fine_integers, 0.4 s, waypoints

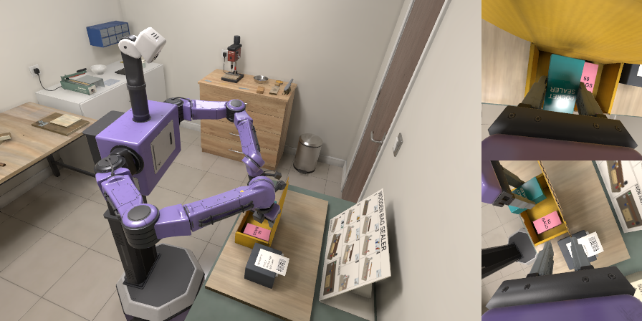R 588 -179 248, 13 36 -92, 93 -37 -1, 35. L 561 11 134, 32 -13 -94, -14 -99 9, 57. Base. Camera 597 -859 991, -14 79 -59, 97 21 6
58846,-17935,24805,-23837,-16101,-4596,3544,56087,1120,13353,29806,-1837,5022,5718,0,0,0

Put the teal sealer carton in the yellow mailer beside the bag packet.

61146,-19850,24936,-21539,-18680,-4101,3044,56067,1181,13371,29802,-1839,5018,5292,4,0,8
